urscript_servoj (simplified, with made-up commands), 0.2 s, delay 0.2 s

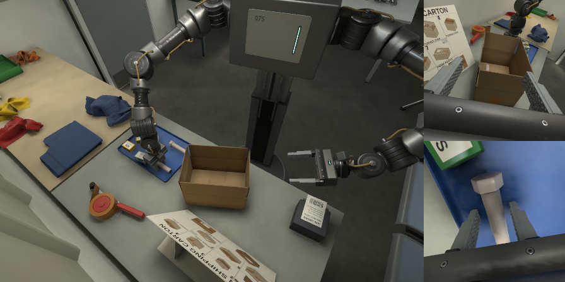R joints 70 36 -118 68 -48 -1 46, 521 -384 22, -1 0 -100, -98 19 1, 45. L joints 84 60 -123 109 12 24 -114, 502 192 321, 25 -93 -26, -97 -26 0, 90. Torso joints 902. Base. Camera 945 132 941, -56 -29 -78, -41 91 -4
right: servoj([1.2286, 0.6320, -2.0640, 1.1847, -0.8312, -0.0106, 0.8068])
right: rq_move(152)
left: servoj([1.4614, 1.0556, -2.1543, 1.9075, 0.2152, 0.4127, -1.9927])
left: rq_move(47)
set_torso([0.902])
set_base([0.000, 0.000, 0.0000])

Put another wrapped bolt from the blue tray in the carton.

right: servoj([1.2210, 0.6285, -2.0636, 1.1760, -0.8249, -0.0117, 0.8039])
right: rq_move(244)
set_base([0.000, 0.000, 0.0004])
